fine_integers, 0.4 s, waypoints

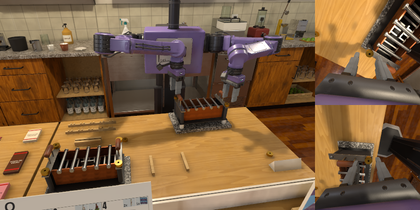R 302 -2 180, 0 0 -100, -91 -41 0, 44. L 387 257 177, 0 0 -100, -86 -51 -1, 44. Base. Camera 1268 -112 636, -87 1 -49, 2 100 0
30155,-177,17957,26361,-17077,-7,4434,38695,25673,17735,-27259,15513,-25,4431,0,0,0

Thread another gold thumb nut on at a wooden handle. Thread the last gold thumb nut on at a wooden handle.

36033,-7280,19957,29760,-10095,-11,4438,42746,28603,17735,-30454,7642,-39,4431,-58,0,-10
